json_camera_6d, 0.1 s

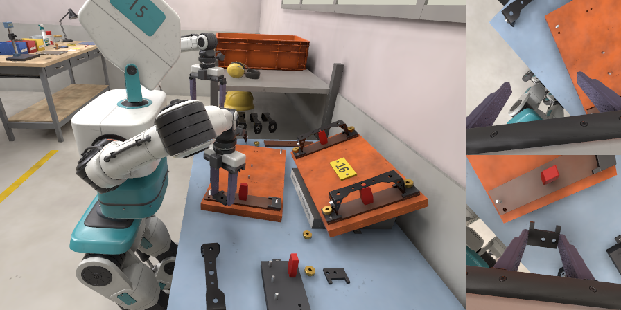R -32 130 888, -4 88 47, 74 34 -58, 58. L -108 -207 1196, -4 88 47, 88 25 -40, 128. Base. Camera 1497, 4 -88 -47
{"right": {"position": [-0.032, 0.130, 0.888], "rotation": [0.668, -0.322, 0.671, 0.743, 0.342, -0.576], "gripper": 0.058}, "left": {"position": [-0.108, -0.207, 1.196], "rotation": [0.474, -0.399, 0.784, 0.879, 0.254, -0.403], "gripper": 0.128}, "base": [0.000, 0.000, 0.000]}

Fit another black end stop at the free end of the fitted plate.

{"right": {"position": [-0.045, 0.114, 0.915], "rotation": [0.874, -0.200, 0.443, 0.485, 0.432, -0.761], "gripper": 0.048}, "left": {"position": [-0.108, -0.208, 1.196], "rotation": [0.474, -0.398, 0.785, 0.879, 0.253, -0.403], "gripper": 0.128}, "base": [0.000, 0.000, 0.000]}
